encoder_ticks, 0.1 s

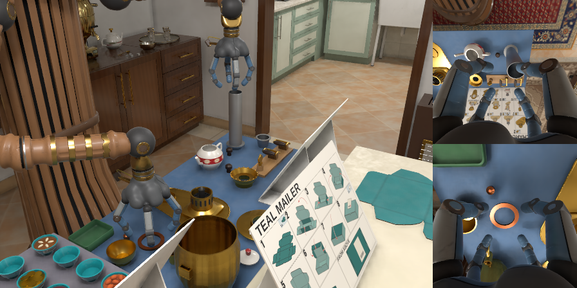R joints 55 60 -107 105 56 -84 12, 588 -210 749, 0 0 -100, 72 70 0, 100, tips 0 -60 179, 59 0 178, 0 60 179, -59 0 179. L joints 84 96 -101 130 87 -78 0, 484 418 1001, 0 -1 -100, -70 72 -1, 75, tips 0 47 179, 47 0 179, 0 -47 179, -47 0 179. Torso joints 355. Base. Camera 1298 -897 1504, -50 74 -45, 83 55 -2
2678,2727,835,3244,2687,1096,2183,100,0,-60,179,59,0,178,0,60,179,-59,0,179,3001,3135,902,3527,3041,1163,2051,75,0,47,179,47,0,179,0,-47,179,-47,0,179,355,0,0,2048

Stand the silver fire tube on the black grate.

2677,2727,835,3242,2686,1097,2182,100,0,-60,179,59,0,178,0,60,179,-59,0,179,3028,3125,884,3509,3024,1168,2009,75,0,47,179,47,0,179,0,-47,179,-47,0,180,356,0,0,2048
